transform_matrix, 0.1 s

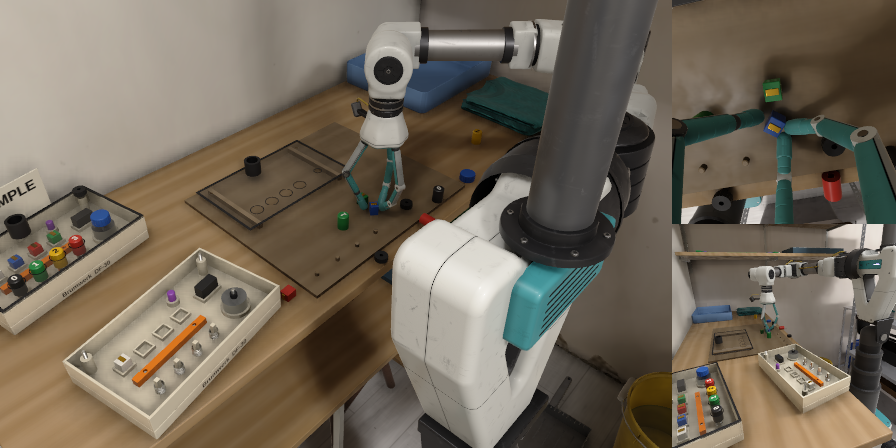R 428 -315 30, 0 0 -100, -64 -77 0, 16, tips 0 -29 200, 6 4 199, -6 4 198. Base. Camera -127 376 711, 54 -55 -64, -71 -70 0
matrix: 0.765 -0.644 -0.004 0.428 -0.644 -0.765 0.002 -0.315 -0.004 0.001 -1.000 0.030; gripper: 0.016; thumb: 0.000 -0.029 0.200; index: 0.006 0.004 0.199; middle: -0.006 0.004 0.198
base: 0.000 0.000 0.000

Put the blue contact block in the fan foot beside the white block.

matrix: 0.765 -0.644 -0.004 0.429 -0.644 -0.765 0.002 -0.315 -0.004 0.001 -1.000 0.030; gripper: 0.014; thumb: 0.000 -0.026 0.200; middle: -0.006 0.003 0.199
